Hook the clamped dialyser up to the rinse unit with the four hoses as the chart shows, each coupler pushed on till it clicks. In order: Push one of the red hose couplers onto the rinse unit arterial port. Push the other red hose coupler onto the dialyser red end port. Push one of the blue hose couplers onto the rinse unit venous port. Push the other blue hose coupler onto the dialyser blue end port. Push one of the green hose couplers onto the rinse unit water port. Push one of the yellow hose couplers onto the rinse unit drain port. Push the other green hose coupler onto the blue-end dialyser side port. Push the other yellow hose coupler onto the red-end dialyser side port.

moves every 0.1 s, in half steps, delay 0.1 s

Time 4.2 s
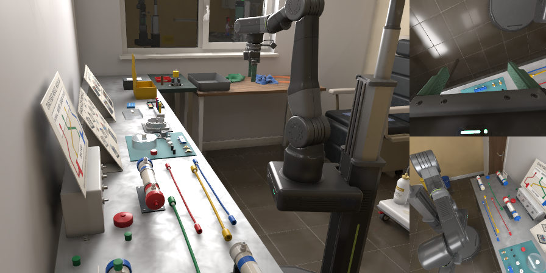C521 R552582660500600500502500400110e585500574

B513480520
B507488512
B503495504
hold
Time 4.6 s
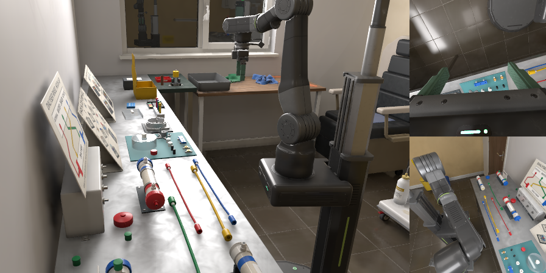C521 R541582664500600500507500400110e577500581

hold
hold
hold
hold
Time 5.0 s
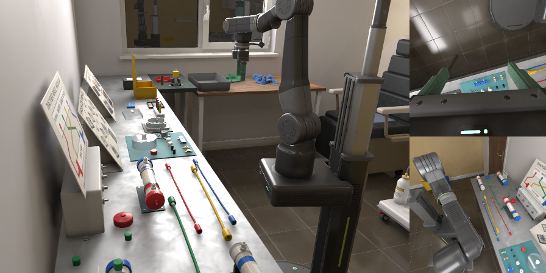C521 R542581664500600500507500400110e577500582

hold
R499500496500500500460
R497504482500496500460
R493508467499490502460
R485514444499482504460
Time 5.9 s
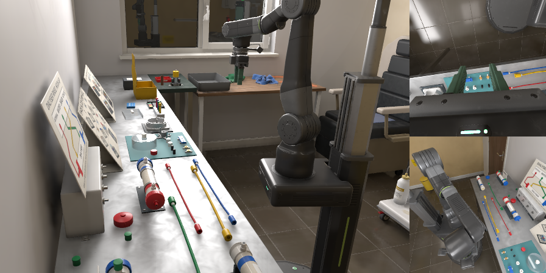C521 R537587649497600498525499403039e582498573

R470532392496466507500
R470532392494466507500
R470532392495466505500
R470532392495466505500
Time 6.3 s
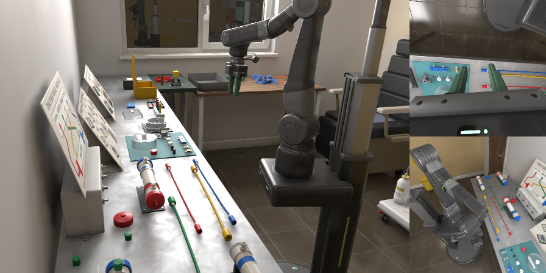C521 R531594626493600494548498412039e589497564

R470532392494468507500
R470532392492468506500
R470532392492468506500
R470532392495468505500
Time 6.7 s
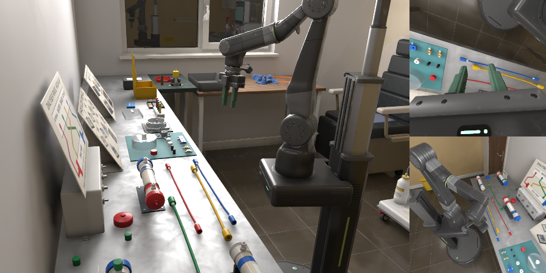C521 R525601603492599488568497427039e594497561

R470532392495468505500
R470532392493468504500
R470532392493468504500
R470532394493468504500
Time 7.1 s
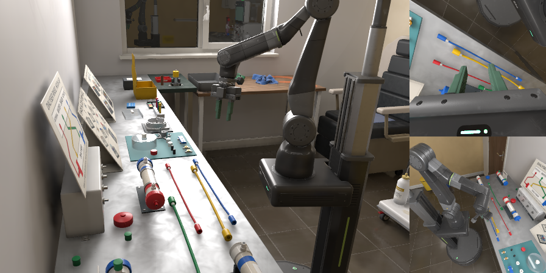C521 R519608580493598482584496445039e594497562

R470532392493470504500
R470532392493470504500
R470532392493470504500
R470532394493470502500
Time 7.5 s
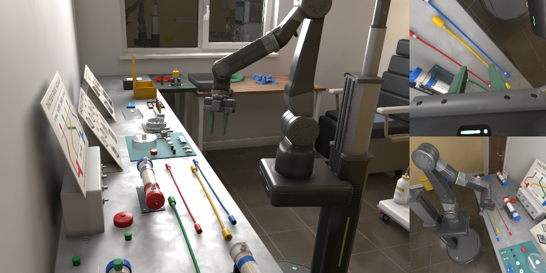C521 R513615557495597477594497466039e586497563

R470532392493470502500
R470532392493470502500
R472532392493470502500
R470532394493470502500
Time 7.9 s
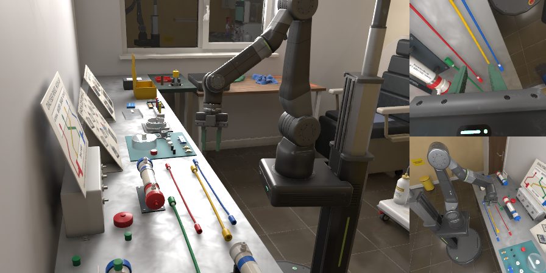C521 R507622534499596473599497488039e573499557

R472532394493472502500
R470532394493472502500
R472534392495472503500
R472534394495472503500
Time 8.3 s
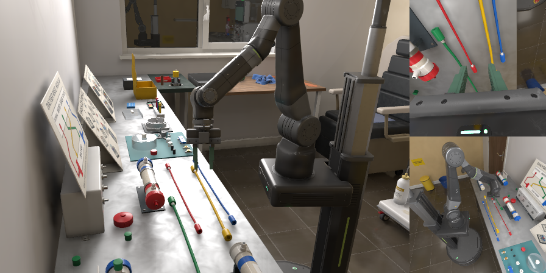C521 R502629512504595469600499510039e559503546

R473536397494472500500
R480548415496478501500
R488558438498486501500
R495552465
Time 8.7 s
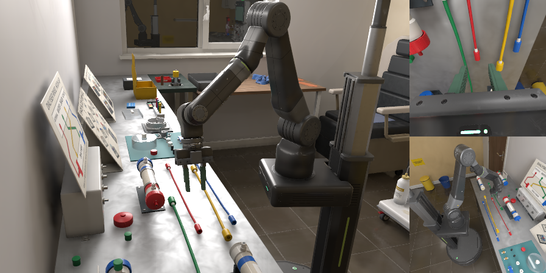C521 R497638491510594468596500529039e547511532

R498538485
R499518496
R502504501498500499500
hold
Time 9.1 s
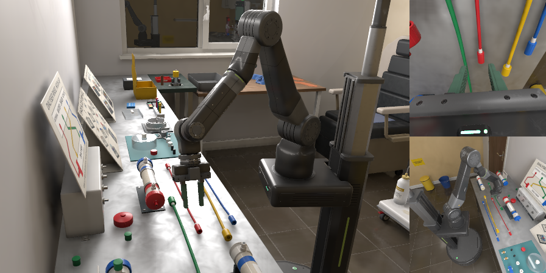C521 R496646485510594468595500531039e542516526

R501498502
hold
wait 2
R503496503
hold
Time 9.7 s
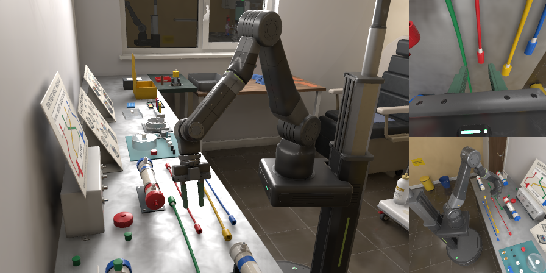C521 R496646485511594467595500531039e541516526

hold
hold
R504512499
R509528496
R512544493498500499500
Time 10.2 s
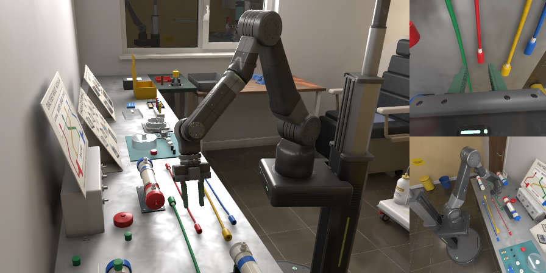C521 R496647485511594467595500531039e541516526

R513550491496500499500
R511548491
R509540490
R507532491
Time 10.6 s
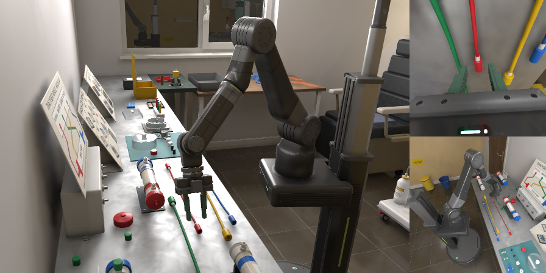C521 R499657483512593466595500531039e536522521

R506526493
R503514497
hold
hold
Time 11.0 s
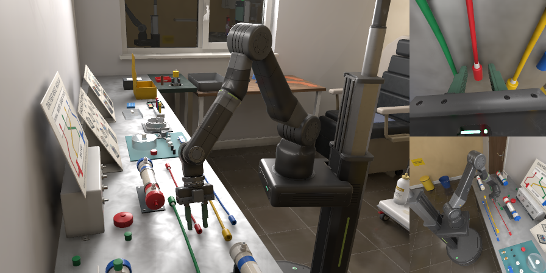C521 R499663481512593466595500531039e533525517

R501498502499500502462
hold
hold
hold
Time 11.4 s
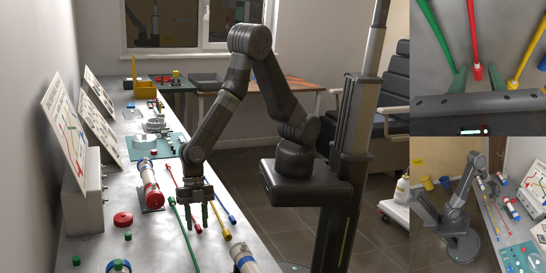C521 R499663481511593466595500532039e534525517

hold
hold
R501496502
R501486504
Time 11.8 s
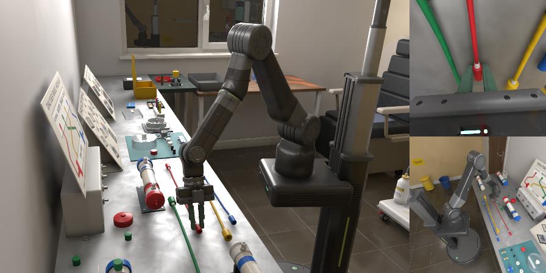C521 R499663481511593466595500532017e534525517

R500474506
R500462508
R501456511
R499464510
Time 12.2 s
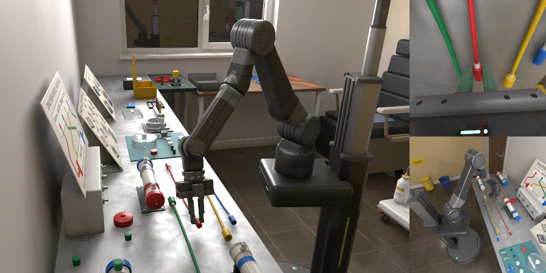C521 R499657482511593466595501532017e536522520

R500478506
R501490504
R501496502
hold
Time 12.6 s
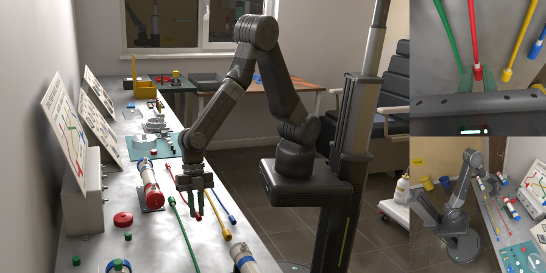C521 R499653483511593466595501531017e539519522

hold
R498494499500508500500
R492488498500516500500
R484482498500526500500
R476476495500536500500
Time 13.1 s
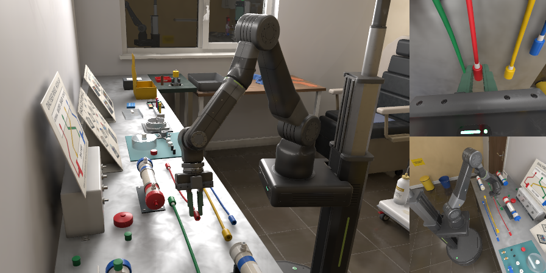C521 R497652483508593465597500524017e539519523

R473470494500546500500
R469468493502552501500
R467470493502554501500
R464472494500552500500
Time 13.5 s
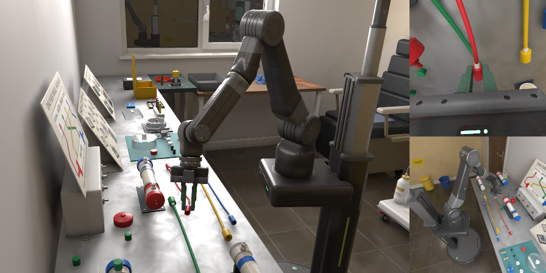C521 R491646481496594465599500489017e543516524

R464476496500550500500
R464478496502550501500
R459478497502548501500
R453478497499548502500
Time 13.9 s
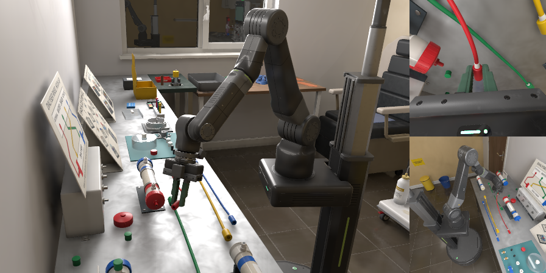C521 R483641480484594470589500454017e546515524

R445482497499550502500
R442486498500550500500
R438488499500552500500
R435490500499552502500
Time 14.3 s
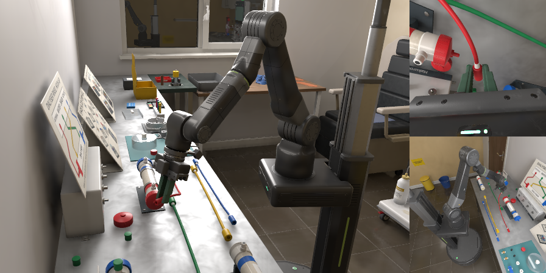C521 R471638479475594478567500426017e544516522

R434492504499554502500
R437494511498552501500
R438498520498538499500
R439498531500522500500
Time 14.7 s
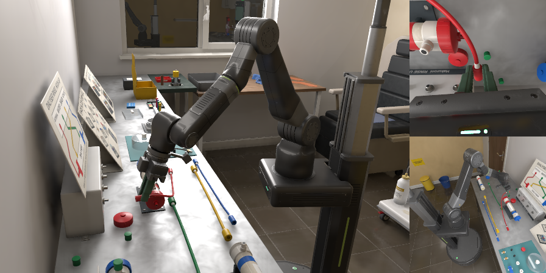C521 R456637480468594488535500406017e539521519

R442502542
R446506545499502502500
R454516537
R464524523
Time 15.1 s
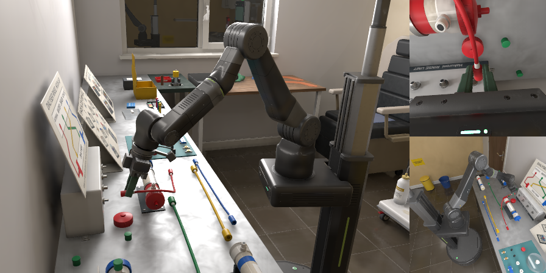C521 R444638488467594490529500404017e531525521

R478526510
R487522502
R494514500
hold
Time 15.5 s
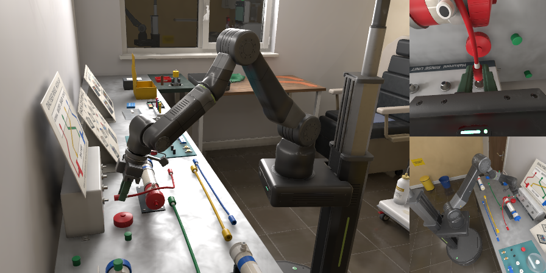C521 R439644490467594490529500404017e526529521

R501498502
hold
hold
hold
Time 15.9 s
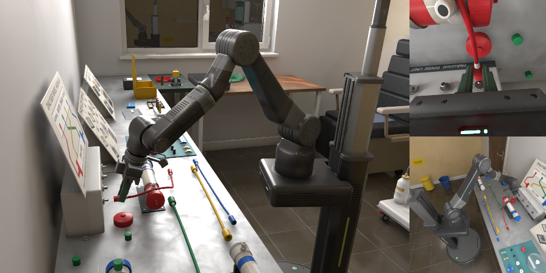C521 R439644490467594490529500404017e525530520

hold
hold
hold
hold
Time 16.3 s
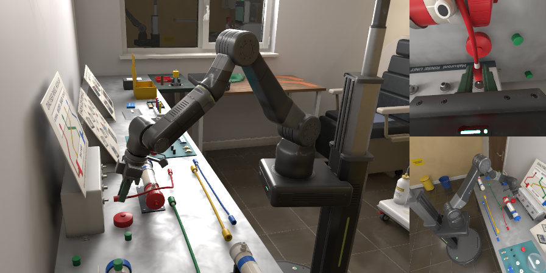C521 R439644490467594490529500404017e525530520

hold
hold
hold
hold
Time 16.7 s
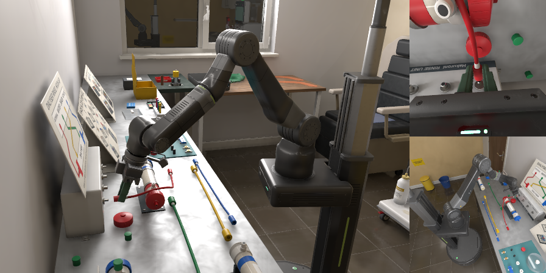C521 R439644490467594490529500404017e525530520

hold
R498498499
R494498498500502500500
R492498498
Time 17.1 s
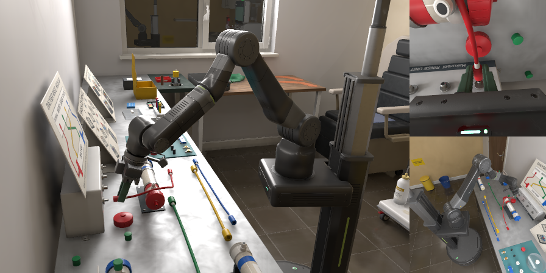C521 R438644489467594490529500404017e525530520

R490498497
R490498499
R490498499
R490498499
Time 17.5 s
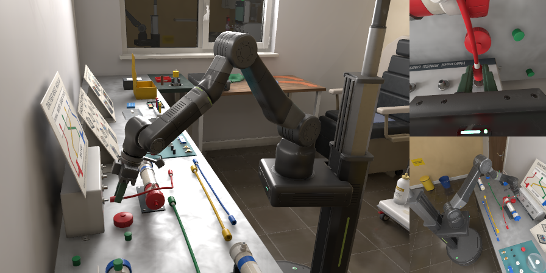C521 R436644489467594491528500404017e524532520

R492498500
R492496498
R490496497499500502500
R487496496
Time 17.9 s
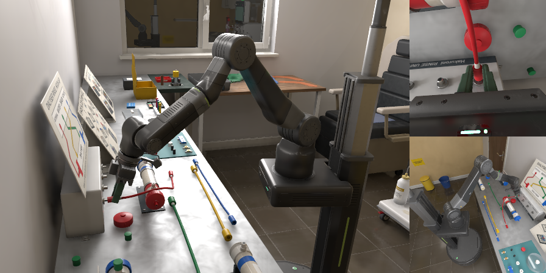C521 R434644488467594491528501404017e523533519

R485496496497500503500
R485496496
R481496495498500506500
R479496494
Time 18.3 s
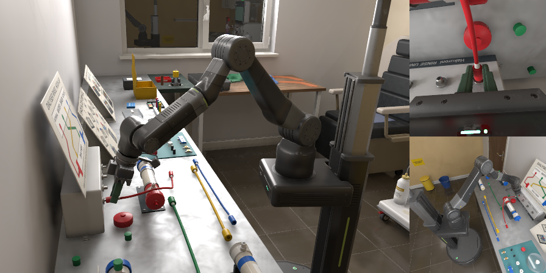C521 R433644488468594491528500404017e522534519

R475496493
R477496493496498507500
R475496493
R471496492
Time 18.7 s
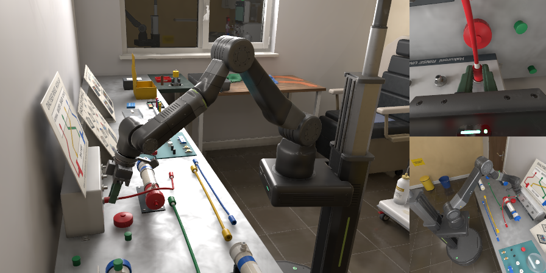C521 R432644488467594490529500404017e521535519

R468496489
R464496488
R496502501500500500500
hold
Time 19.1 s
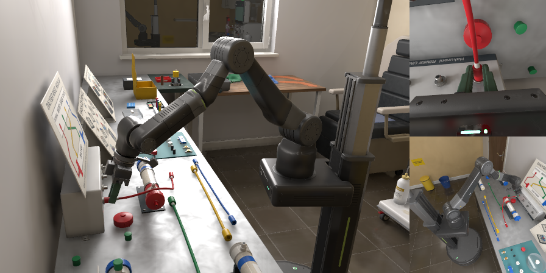C521 R432644488469595491529500404017e520536518

hold
hold
hold
hold
R498502501
